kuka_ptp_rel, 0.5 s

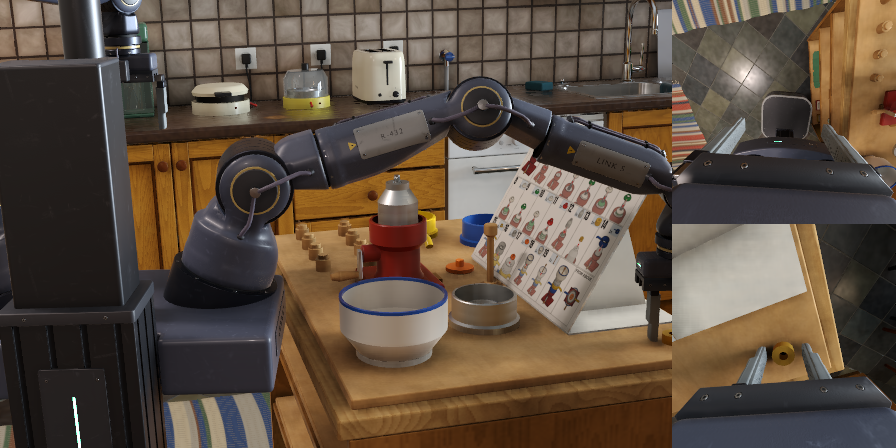R joints 83 56 -25 37 23 70 -97, 51 -819 812, 0 0 -100, -4 -100 0, 50. L joints -36 18 1 95 -17 80 42, 374 49 1107, 0 0 -100, 0 -100 0, 110. Torso joints 511. Base. Camera -1197 -342 1328, 97 2 -26, 1 -100 -4

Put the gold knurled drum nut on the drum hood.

R: PTP_REL {A1 -0.03, A2 0.02, A3 0.01, A4 0.26, A5 -0.04, A6 -0.22, A7 -0.05}
R: GRIP(24.1)
